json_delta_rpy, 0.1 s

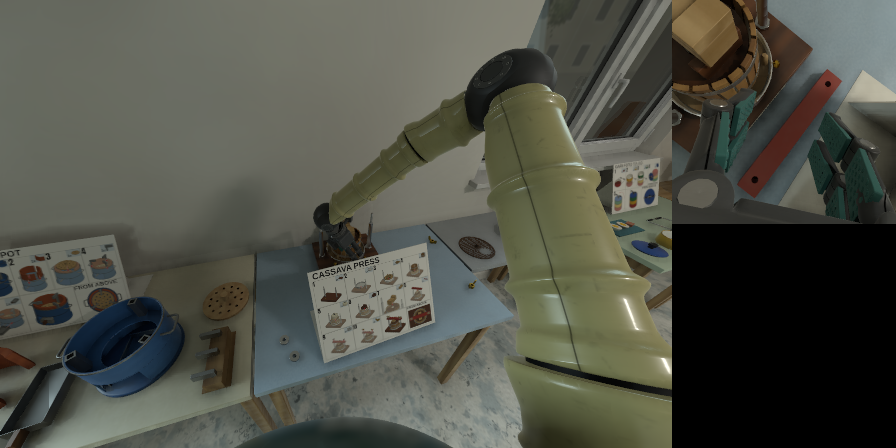R 755 -157 181, 24 -39 -89, -86 -50 -1, 64. Base. Camera 136 -13 779, 79 -11 -60, -14 -99 0

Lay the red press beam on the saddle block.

{"arm": {"position": {"x": -5.9, "y": 0.3, "z": -10.5}, "rotation": {"roll": -0.7, "pitch": -0.2, "yaw": -4.1}}}
